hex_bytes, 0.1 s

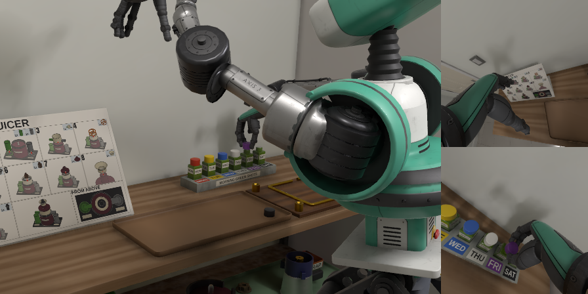R 110 535 1928, 1 100 1, -65 0 76, 21, tips 14 27 124, 25 64 125, 5 63 125, -10 43 56, -22 41 51. L -164 144 1415, 0 100 0, 88 0 -48, 96, tips 15 12 123, 21 -106 124, 4 -106 125, -13 -107 122, -28 -104 102. Base. Camera 637, 1 27 96, 100 -4 0

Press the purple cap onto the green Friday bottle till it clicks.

800802839800800800F028108607C67F37C97E48017D27E08008008007FA80D801800800800800800800000800800800800800800800800800800800800800800800800800800
